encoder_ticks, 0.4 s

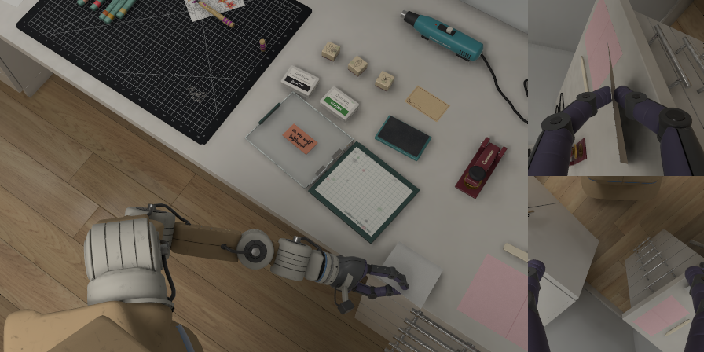R joints 131 -3 -97 103 -71 37 110, 282 -24 364, 0 0 -100, 0 100 0, 126, tips 0 -74 146, 0 74 147. L joints -7 27 -16 96 -7 -14 45, 466 267 70, 86 -28 -42, -49 -23 -84, 0, tips 0 6 147, 0 -9 148. Torso joints 545. Camera 217 -27 1402, 2 40 -92, 98 -17 -5
3536,2014,950,3221,1241,2467,3299,126,0,-74,146,0,74,147,1964,2353,1869,3140,1966,1890,2566,0,0,6,147,0,-9,148,545

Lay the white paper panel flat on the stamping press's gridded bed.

3536,2014,950,3221,1241,2467,3299,126,0,-74,146,0,74,147,1956,2367,1881,3193,1954,1851,2585,0,0,-9,140,0,13,138,545
